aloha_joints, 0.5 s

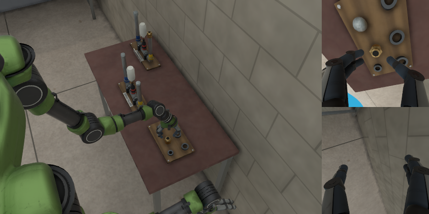R joints 0 8 92 0 -106 9, 582 -235 933, 55 -11 -83, 82 -13 56, 126, tips 0 -75 146, 12 74 147, -12 74 147. L joints 8 17 63 26 -50 134, 603 263 824, -4 1 -100, 90 -43 -4, 52, tips 0 35 145, 12 -34 147, -12 -34 147. Torso joints 758. Base. Camera 214 -511 2129, 26 58 -78, 90 -43 -1
[0.146, 0.288, 1.098, 0.462, -0.876, 2.343, 0.41, 0.000, 0.035, 0.145, 0.012, -0.034, 0.147, -0.012, -0.034, 0.147, 0.003, 0.146, 1.603, 0.000, -1.855, 0.163, 1.00, 0.000, -0.075, 0.146, 0.012, 0.074, 0.147, -0.012, 0.074, 0.147, 0.758, 0.000, 0.000, 0.000]

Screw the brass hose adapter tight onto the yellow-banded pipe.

[0.142, 0.298, 1.041, 0.473, -0.828, 2.319, 0.41, 0.000, 0.035, 0.145, 0.012, -0.035, 0.146, -0.012, -0.034, 0.147, 0.002, 0.147, 1.605, 0.000, -1.858, 0.163, 1.00, 0.000, -0.075, 0.146, 0.012, 0.074, 0.147, -0.012, 0.074, 0.147, 0.757, 0.000, 0.000, 0.000]
